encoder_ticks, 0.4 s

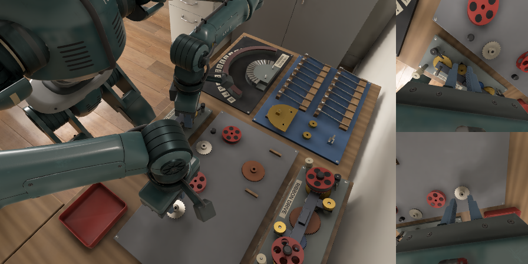R joints 113 36 -114 98 -73 78 -124, 472 -165 57, 0 0 -100, -1 -100 0, 27. L joints 94 24 -91 113 94 -89 113, 365 40 39, -1 0 -100, 41 -91 0, 20. Torso joints 264. Base. Camera 604 -290 550, -31 49 -81, 82 57 2
3331,2463,746,3167,1218,2930,643,27,3114,2326,1014,3338,3114,1031,3336,20,264,0,0,2048

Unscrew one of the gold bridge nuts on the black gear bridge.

3333,2463,747,3166,1220,2933,642,27,3134,2327,999,3339,3126,1046,3880,36,262,0,0,2048
